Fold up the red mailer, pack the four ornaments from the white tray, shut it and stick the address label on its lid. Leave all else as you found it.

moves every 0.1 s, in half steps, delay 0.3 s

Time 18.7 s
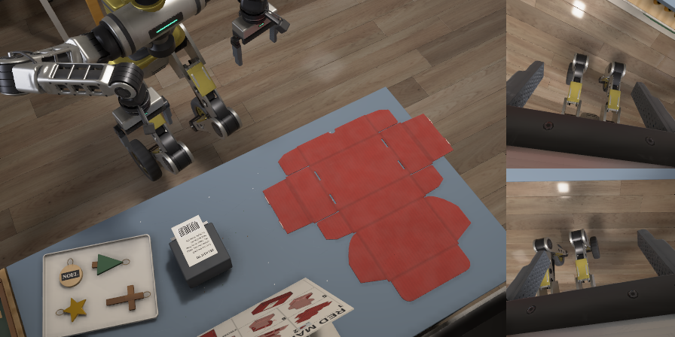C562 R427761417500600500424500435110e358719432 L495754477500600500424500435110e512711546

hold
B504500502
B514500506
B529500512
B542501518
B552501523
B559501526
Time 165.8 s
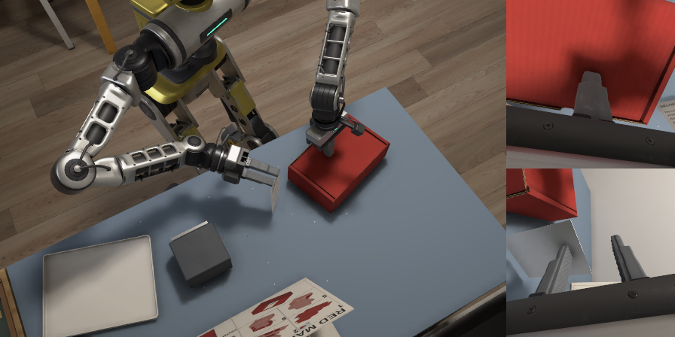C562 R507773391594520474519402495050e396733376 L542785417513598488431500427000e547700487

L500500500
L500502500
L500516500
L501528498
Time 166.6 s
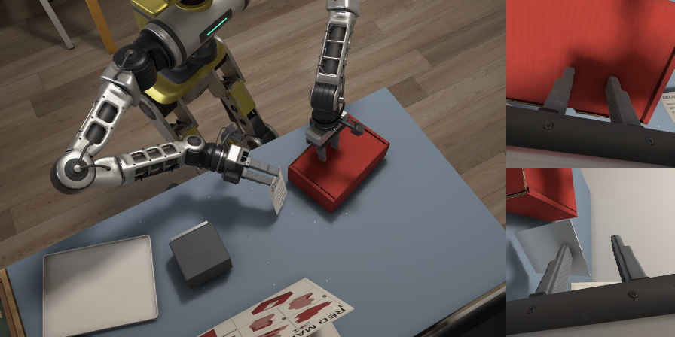C562 R507773391594520474519402495050e396733376 L542788416513598488431500427040e547702487

L502488499
L508476492
L528478474
L544494460
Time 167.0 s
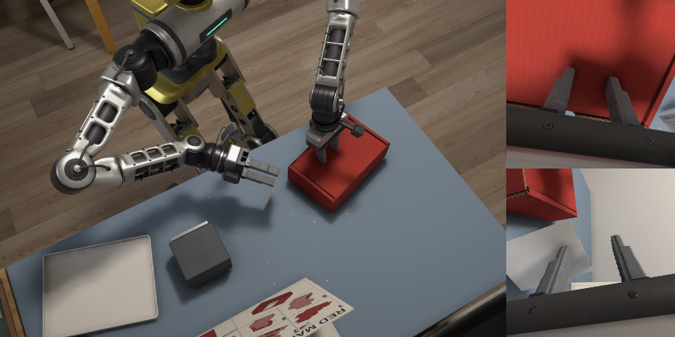C562 R507773391594520474519402495050e396733376 L542788416513598488431500427040e547702487

L534516468e496528478
L512528487
L501520498
hold
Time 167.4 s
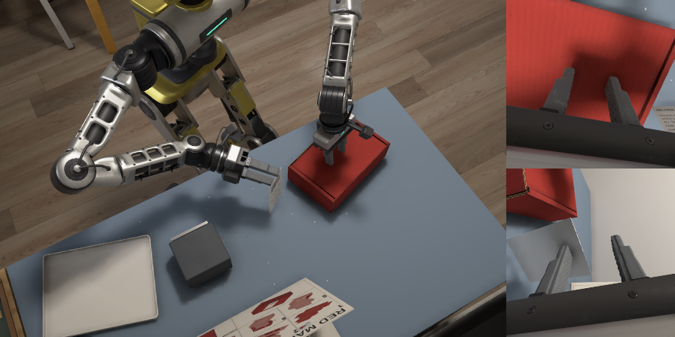C562 R507773391594520474519402495050e396733376 L548785412513599488431500427040e547705485

hold
L500504500
L502492499
L508478494
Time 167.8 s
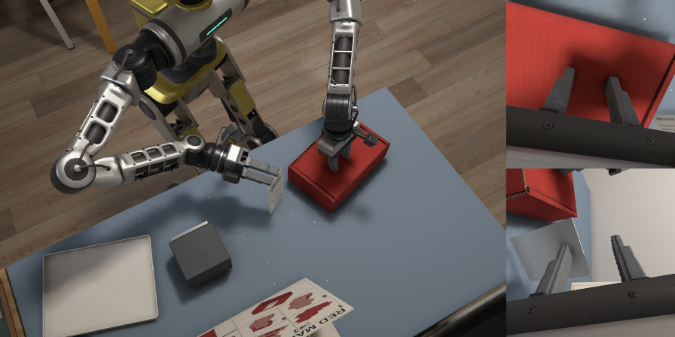C562 R507773391594520474519402495050e396733376 L549788410513598488431500427040e547707483

L528478474
L543492458
L533516470
L511528489
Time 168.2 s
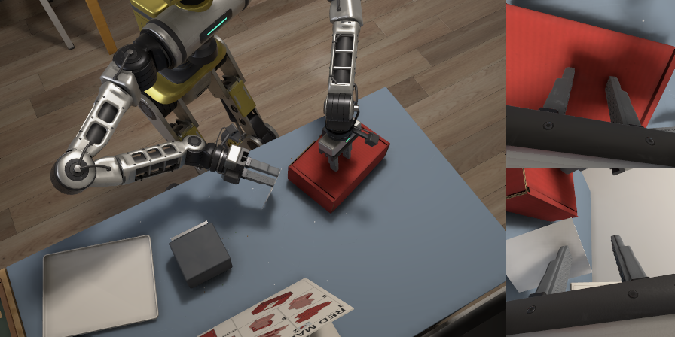C562 R507773391594520474519402495050e396733376 L550786409513599488431500427040e547707483

L501522498
hold
hold
hold
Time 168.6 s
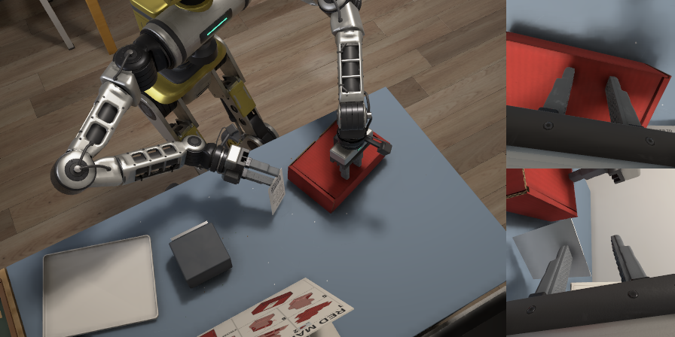C562 R507773391594520474519402495050e396733376 L556788403513599488431500427040e545713479

hold
hold
hold
hold
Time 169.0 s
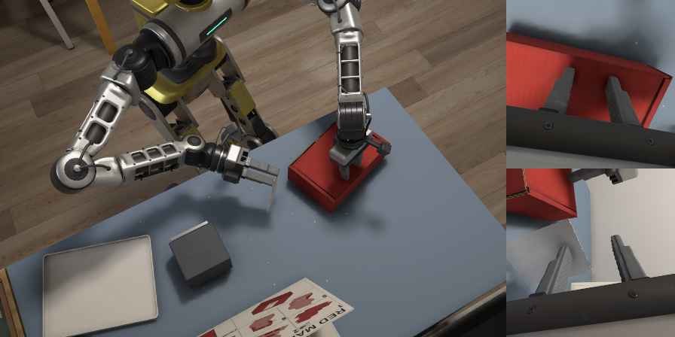C562 R507773391594520474519402495050e396733376 L556788403513598488431500427040e545713479

hold
hold
hold
hold
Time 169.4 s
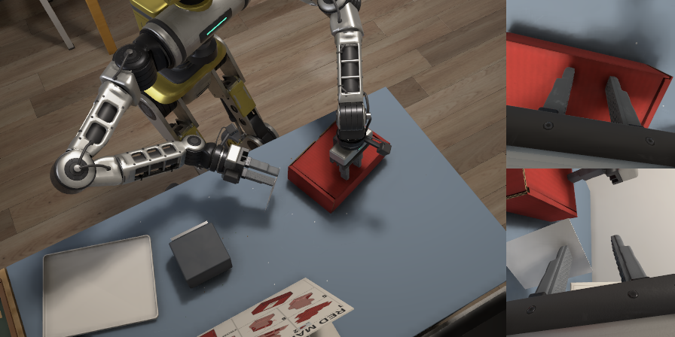C562 R507773391594520474519402495050e396733376 L556788403513598488431500427040e545713479

hold
hold
L500482500e496484501
L497454503501500502500e495470505
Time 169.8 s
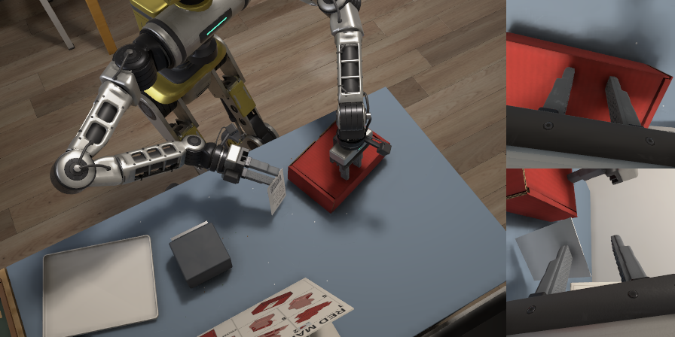C562 R507773391594520474519402495050e396733376 L556788403513598488431500427040e545713479

L492422514503500503500
L485410531503500503540
L477414547503500503540
L468424562505500505540e509434557
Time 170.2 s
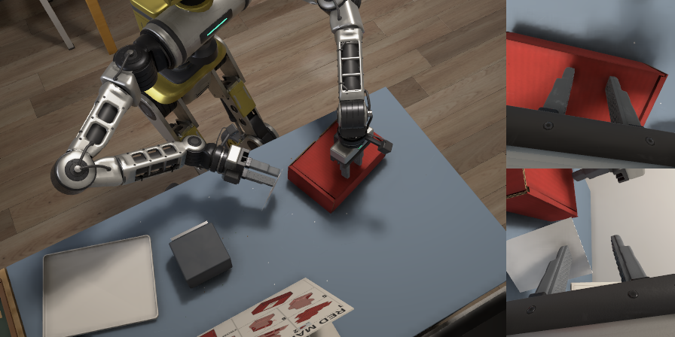C562 R507773391594520474519402495050e396733376 L556784404512599489431500427040e545710479

L464430571505500505529
L463432573505500505500
L464436571505500505500
L467442566505500504500
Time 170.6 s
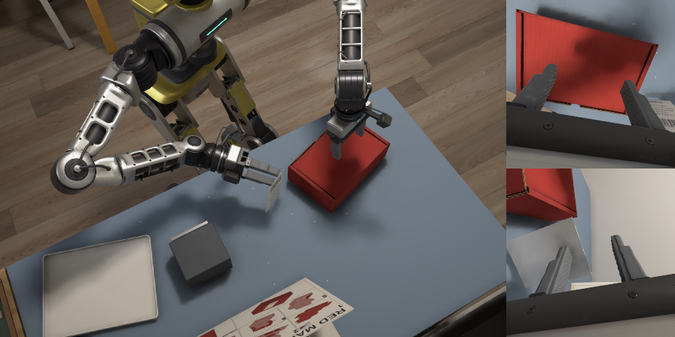C562 R507773391594520474519402495050e396733376 L551766413509599491431500427080e547698489

L472452555505500504500e497466547
L478464542e494474536
L487482523
hold
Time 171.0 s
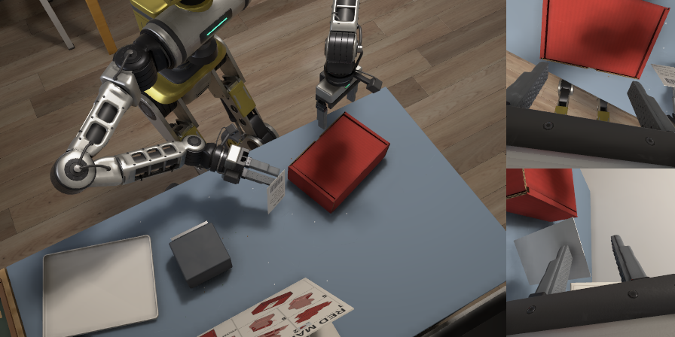C562 R507773391594520474519402495050e396733376 L544752428507600494431500428099e548687502

hold
hold
hold
hold
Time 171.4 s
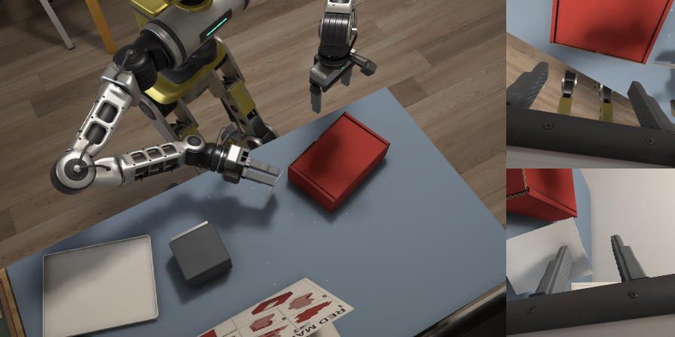C562 R507773391594520474519402495050e396734376 L541747434506600495431500428099e547684507

hold
hold
hold
hold
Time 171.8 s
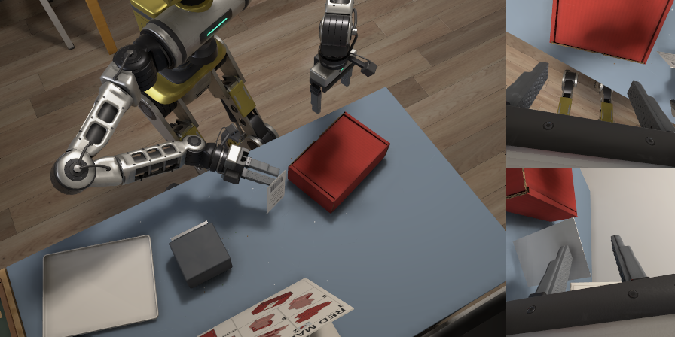C562 R507773391594520474519402495050e396734376 L541747433505600495431500428099e547684507

hold
hold
hold
hold
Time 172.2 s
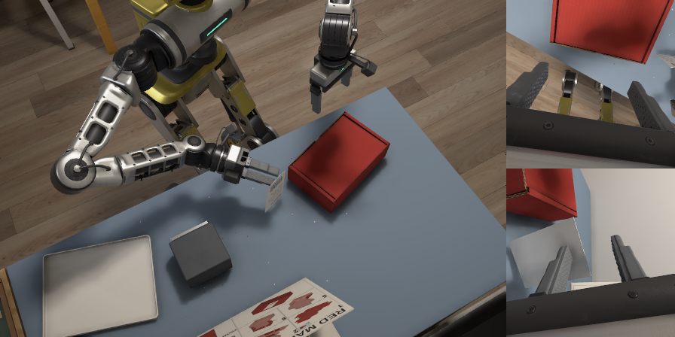C562 R507773391594520474519402495050e396734376 L541747433505600495431500428099e547684507

hold
hold
hold
hold
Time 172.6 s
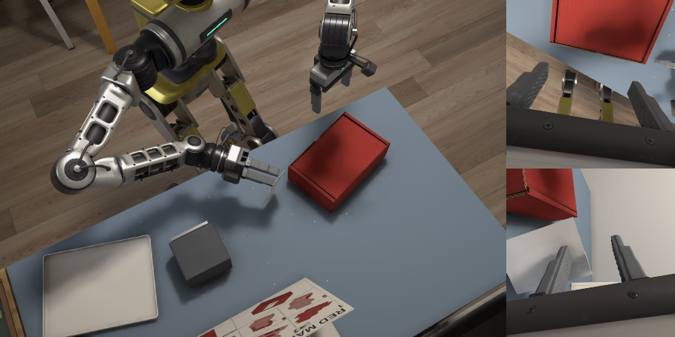C562 R507773391594520474519402495050e396734376 L541747433505600495431500428099e547684507

hold
hold
hold
hold
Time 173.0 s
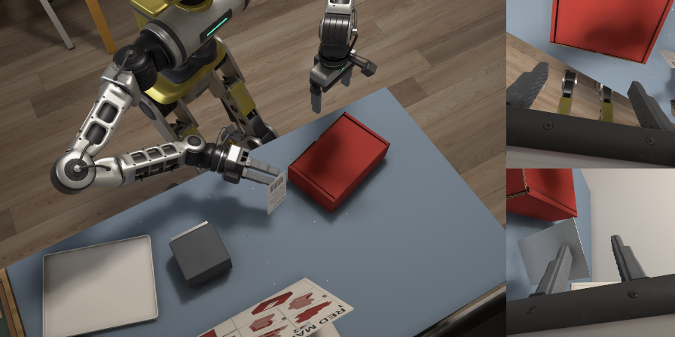C562 R507773391594520474519402495050e396734376 L541747433505600495431500428099e547684507

hold
hold
hold
hold
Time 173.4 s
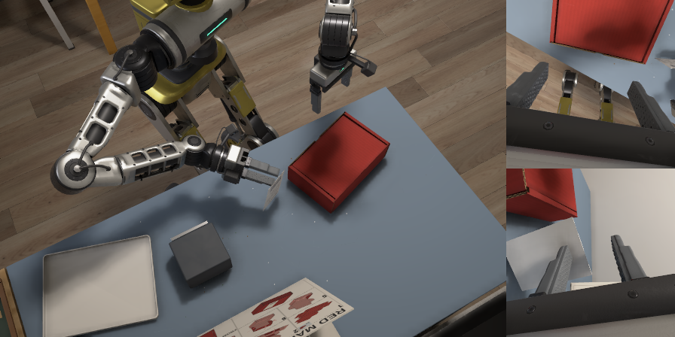C562 R507773391594520474519402495050e396734376 L541747433505600495431500428099e547684507

hold
hold
hold
hold
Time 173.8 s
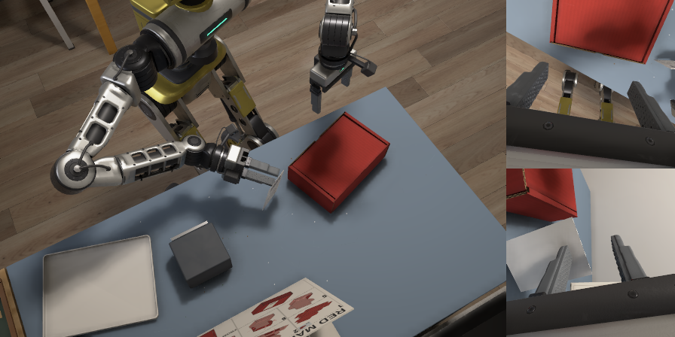C562 R507773391594520474519402495050e396734376 L541747433505600495431500428099e547684507

hold
hold
hold
hold
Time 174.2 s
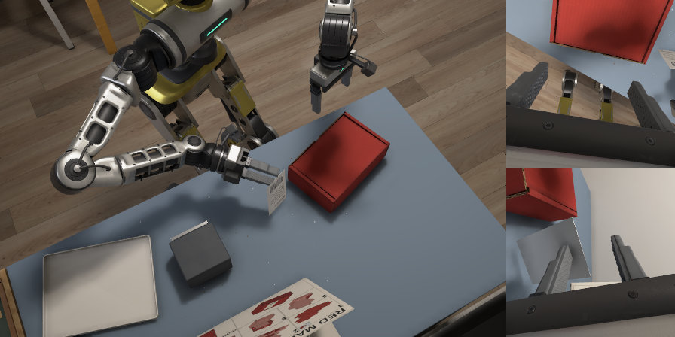C562 R507773391594520474519402495050e396734376 L541747433505600495431500428099e547684507

hold
hold
L511506497498510499460
L522514494496520499460
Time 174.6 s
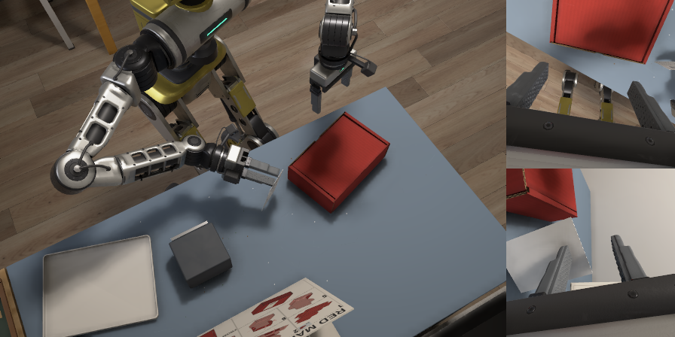C562 R507773391594520474519402495050e396734376 L541747433505600495431500428099e547684507

L534524491496528499460
L538528490494532498460
L541530488492536498460
L541530488492536498480
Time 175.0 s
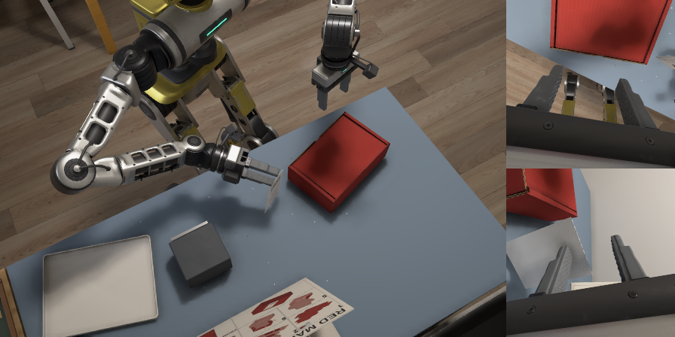C562 R507773391594520474519402495050e396734376 L543749433505600494426500433059e549686508

L541530488494536498500e519526505
L541530488495536496500
L541530488493536496500
L540530490492536498500
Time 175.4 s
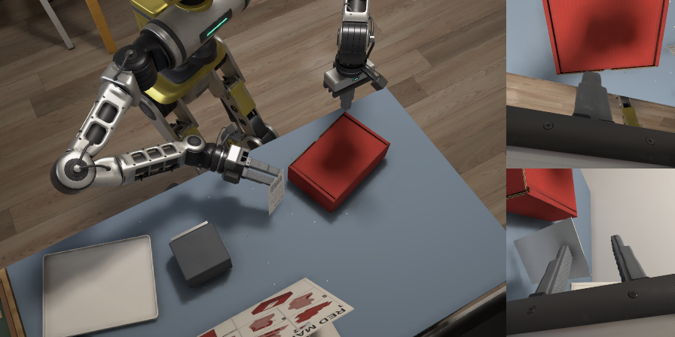C562 R507773391594520474519402495050e396733376 L552756430504599487410498457000e555694509

L542530491492536498500
L541530488493536496500
L538528490495534496500
L536526491494532498500
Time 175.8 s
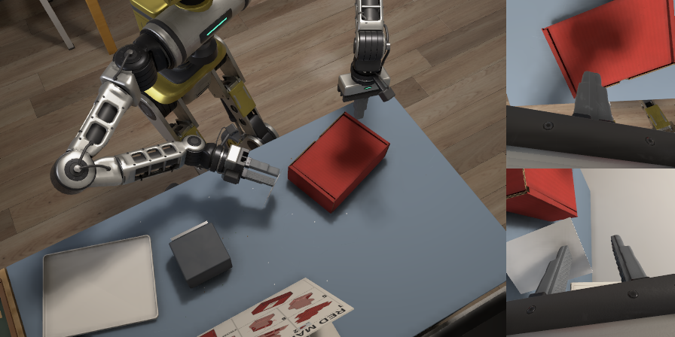C562 R507773391594520474519402495050e396733376 L561762428501598481402498482000e560701510

L529522491494528498500e507520498
L521516493496520499500
L509508496498510499500
hold
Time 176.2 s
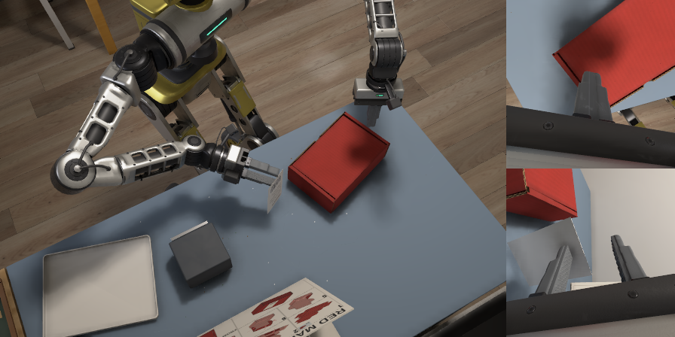C562 R507773391594520474519402495050e396733376 L568767426498597478400499505000e562707510

L502500501
hold
hold
hold
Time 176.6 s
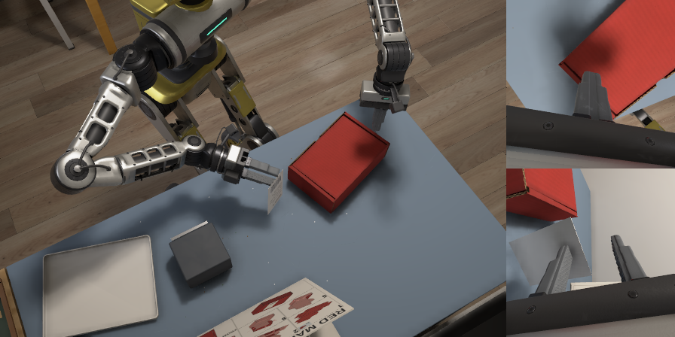C562 R507773391594520474519402495050e396733376 L571770425496597476401500514000e562708509

L498498499
hold
hold
hold
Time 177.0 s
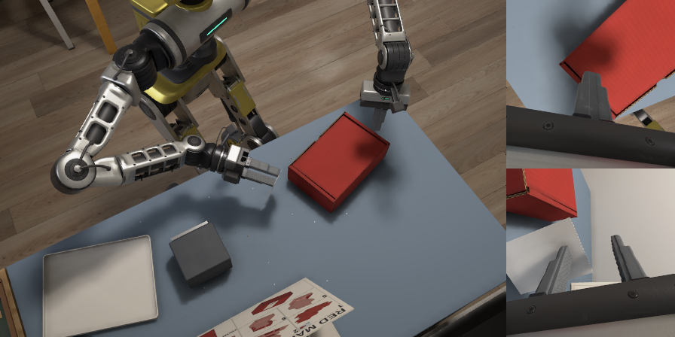C562 R507773391594520474519402495050e396733376 L571770425496597476401500514000e562708509

hold
hold
hold
hold
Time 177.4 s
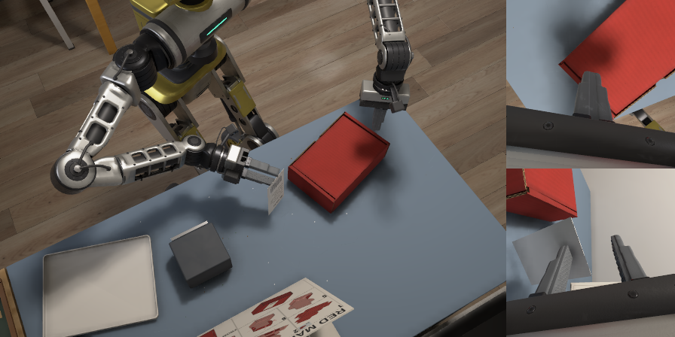C562 R507773391594520474519402495050e396733376 L571770425496597476401500514000e562708509

hold
hold
hold
hold
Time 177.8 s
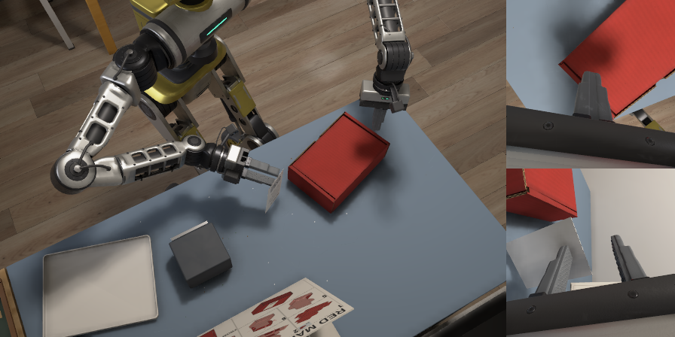C562 R507773391594520474519402495050e396733376 L571770425496597476401500514000e562708509

R505498497501492498500
R508498494501484498500
R511496491500474500500
R513494489500468500500
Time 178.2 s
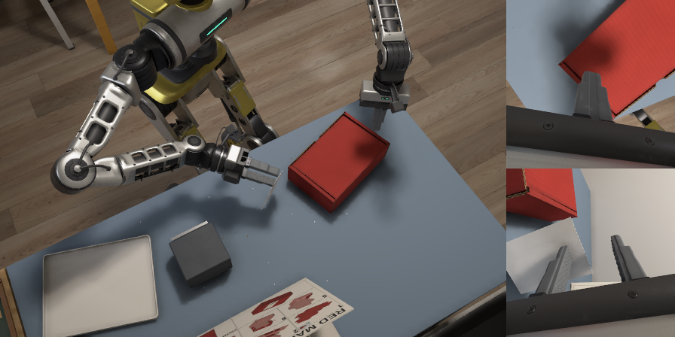C562 R507773391595520474519402495050e395733376 L571770425496597476401500514000e562708509

R514496485500466506500
R514498485500470515500 L501500498
R516498486499474520500
R520496489499476525500 L500500500
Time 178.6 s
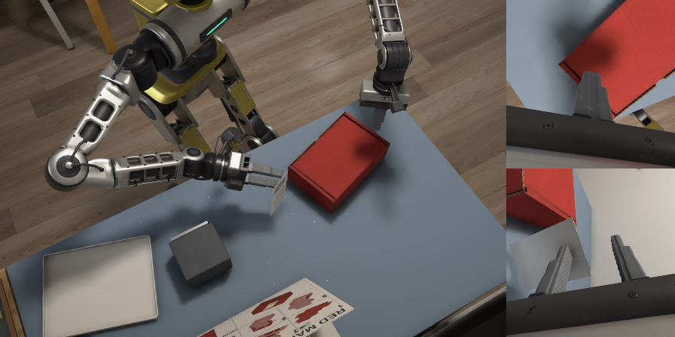C562 R509772389598519490519402498050e392733377 L571770425496597476401500514000e562708509

R520496489496476528500
R520496489494478529500e545446488
R518498488494478529500e544462489
R518500486494480529500e546472490
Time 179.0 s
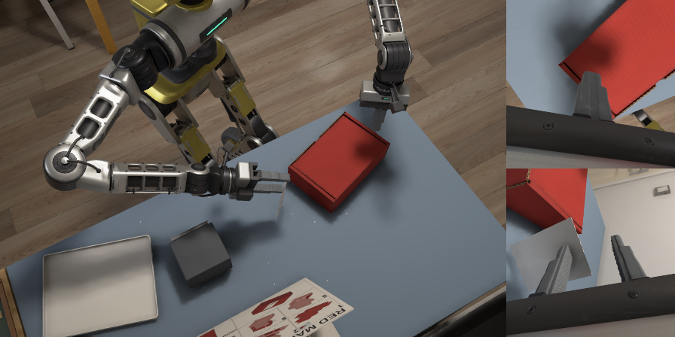C562 R513772387594532510532405503050e394728377 L571769425496597476401500514000e562708509

R520498489493480527500e548478491
R519500491490480528500e552482492
R518500488490486530500e555476495
R518500488489496532500e561468498
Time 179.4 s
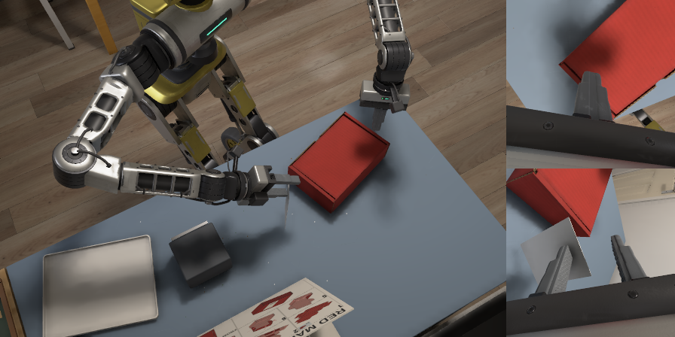C562 R517771384582552523550415514050e403719374 L571769425496597476401500514000e562708509

R520500489487500534500e564466501
R518502488487500534500
R516500488488500528500
R513498491492500523500
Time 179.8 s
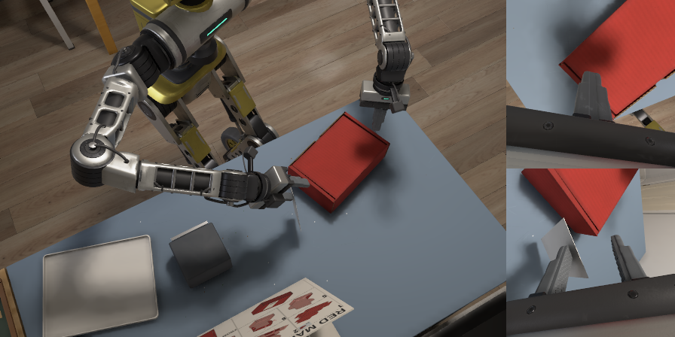C562 R521771381564573525568432526050e418712373 L571769425497597476401500514000e562708509

R505500495
hold
hold
R500500500498500499500
